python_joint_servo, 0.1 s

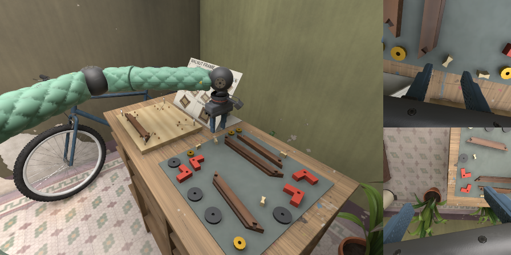R joints 125 60 -91 98 -67 116 -137, 678 -420 482, 0 0 -100, 0 100 0, 110. L joints 89 25 -87 87 -91 92 -44, 853 12 91, -1 0 -100, -96 28 1, 45. Torso joints 604. Base. Camera 284 -330 519, 64 55 -54, 64 -77 -3
right.servo_j([2.186, 1.050, -1.592, 1.712, -1.176, 2.020, -2.392])
right.gripper.move(0.110)
left.servo_j([1.559, 0.437, -1.527, 1.520, -1.586, 1.607, -0.771])
left.gripper.move(0.045)
torso.move(0.604)
base.move(0.000, 0.000, 0.000)

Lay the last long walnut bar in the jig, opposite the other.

right.servo_j([2.187, 1.049, -1.591, 1.713, -1.175, 2.020, -2.390])
left.servo_j([1.560, 0.345, -1.526, 1.423, -1.596, 1.601, -0.776])
